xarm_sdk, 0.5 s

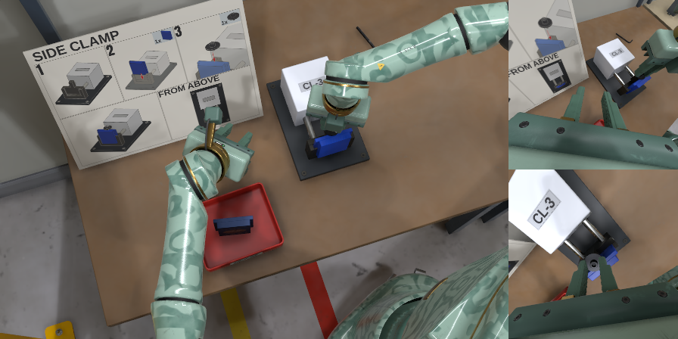R 515 -79 125, 1 0 -100, -82 -57 0, 20. L 604 94 202, 26 -66 -70, -93 -37 0, 30. Base. Camera 271 345 1273, 23 -20 -95, -67 -74 0
right.set_servo_cartesian([515.4, -79.1, 125.1, -179.8, -0.5, -55.0])
right.set_gripper_position(155)
left.set_servo_cartesian([603.7, 94.0, 201.7, 179.9, -45.6, -68.1])
left.set_gripper_position(234)
base.move(0.0, 0.0, 0.0)

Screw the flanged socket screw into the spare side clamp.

right.set_servo_cartesian([515.1, -78.8, 125.1, -180.3, -0.3, -10.5])
right.set_gripper_position(1)
